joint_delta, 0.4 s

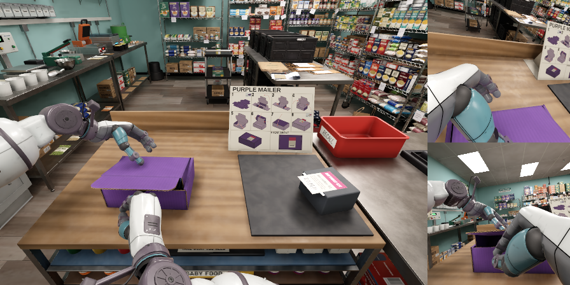R joints 61 17 -69 129 -28 -73 96, 576 218 96, 53 64 -56, 82 -20 54, 0, tips 21 50 152, 25 67 155, 9 54 85. L joints 91 58 -61 93 94 -51 41, 816 232 116, -13 -68 -72, -99 4 13, 87, tips 20 -3 153, 30 -109 155, 5 -110 154. Torso joints 436. Base. Head 0 31. Camera 225 -1 513, 85 0 -52, 0 -100 0

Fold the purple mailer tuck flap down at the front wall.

R541465524468546492482500t500503499i500498500m500500499 L519465476440530406537494t501495500i499503500m500500500 B500500500
